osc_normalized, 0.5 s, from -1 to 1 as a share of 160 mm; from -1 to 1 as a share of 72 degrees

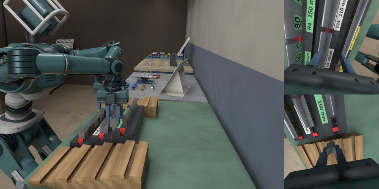R 462 -233 145, 1 -1 -100, 100 0 1, 26. L 372 3 122, 0 0 -100, -100 0 0, 56. Base. Camera 665 -1099 470, -11 96 -24, 99 11 3

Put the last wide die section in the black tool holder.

[-0.303, 0.661, 0.019, 0.000, 0.000, 0.000, 0.71, -0.148, 0.695, -0.020, 0.000, 0.000, 0.000, -0.02, 0.000, 0.000, 0.000]
